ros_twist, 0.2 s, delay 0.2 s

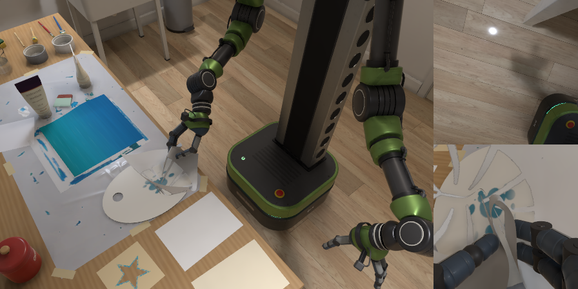R 606 26 64, 80 8 -59, 14 -99 6, 9, tips 0 -14 145, 12 12 146, -12 13 146. L 431 591 27, 9 2 -100, 21 -98 0, 126, tips 0 75 145, 12 -74 147, -12 -74 147. Camera 912 640 918, -38 -51 -77, -79 61 -1

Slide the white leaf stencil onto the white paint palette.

right_twist: {linear: {x: 0.000, y: 0.000, z: -0.033}, angular: {x: 0.00, y: 0.00, z: 0.00}}
right_gripper: {position: 0.009}
right_thumb: {thumb_x: 0.000, thumb_y: 0.000, thumb_z: 0.000}
right_index: {index_x: 0.000, index_y: 0.000, index_z: 0.000}
right_middle: {middle_x: 0.000, middle_y: 0.000, middle_z: 0.000}
left_twist: {linear: {x: 0.000, y: 0.000, z: 0.000}, angular: {x: 0.00, y: 0.00, z: 0.00}}
left_gripper: {position: 0.126}
left_thumb: {thumb_x: 0.000, thumb_y: 0.000, thumb_z: 0.000}
left_index: {index_x: 0.000, index_y: 0.000, index_z: 0.000}
left_middle: {middle_x: 0.000, middle_y: 0.000, middle_z: 0.000}
